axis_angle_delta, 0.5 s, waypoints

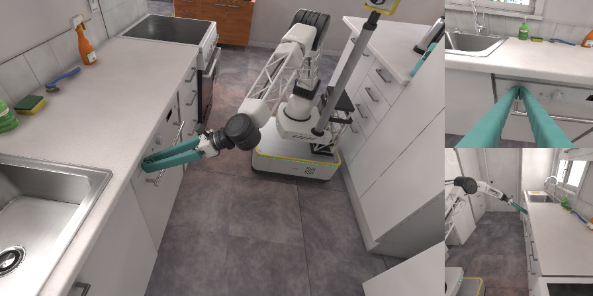R 819 908 795, 83 -1 -56, -1 -100 0, 0. Camera 506 1441 1472, 5 -71 -71, -99 -13 7

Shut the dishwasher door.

position: -6.5 -0.2 0.7; rotation: 0.23 -0.90 0.38 0.3; gripper: 6.2
